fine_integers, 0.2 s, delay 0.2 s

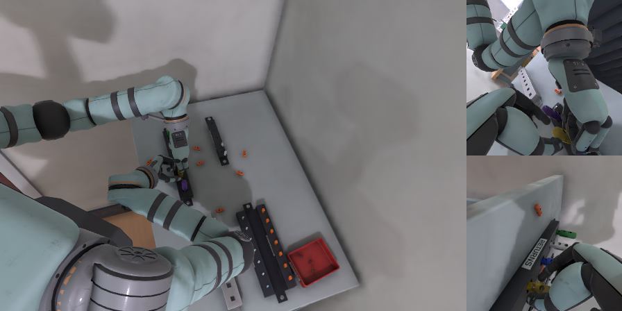R 412 -94 35, 43 -61 -67, 82 58 0, 10, tips 12 23 104, 13 55 105, 6 36 62. L 417 -101 81, 0 0 -100, 72 70 0, 12, tips 13 -22 105, 13 -57 106, 6 -36 61. Base. Camera 40 -359 865, 51 15 -85, 41 -91 9
41249,-9354,3537,10829,20875,-4865,995,1232,2324,10424,1258,5539,10522,576,3619,6182,41724,-10061,8088,-12246,-28903,-16,1239,1256,-2153,10466,1310,-5724,10556,556,-3580,6098,0,0,0

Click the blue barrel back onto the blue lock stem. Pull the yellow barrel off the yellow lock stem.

41541,-9713,3179,10835,20885,-4873,996,1240,2289,10427,1250,5560,10522,573,3615,6188,41636,-10132,6106,-12230,-28909,18,1255,1276,-2159,10470,1309,-5694,10556,553,-3617,6172,9,1,2
